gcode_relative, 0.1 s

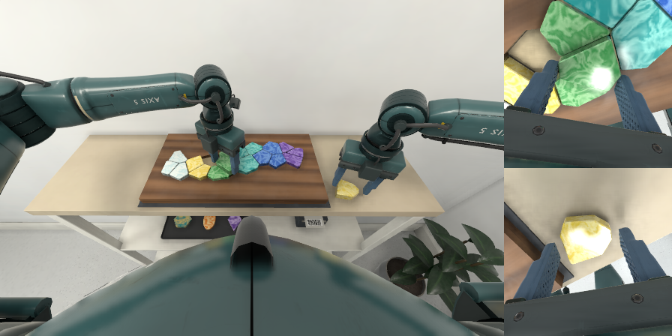R 375 -252 38, 0 0 -100, -35 -94 0, 64. L 436 73 52, -1 0 -100, -58 -81 0, 61. Base. Head 0 50. Camera 106 0 424, 64 0 -77, 0 -100 0

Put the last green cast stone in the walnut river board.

T1 G91 G1 X-0.2 Y-0.1 Z-3.0
T2 G91 G1 X-0.3 Y-0.3 Z-2.7 A0.0 B-0.2 C0.0 S51.6
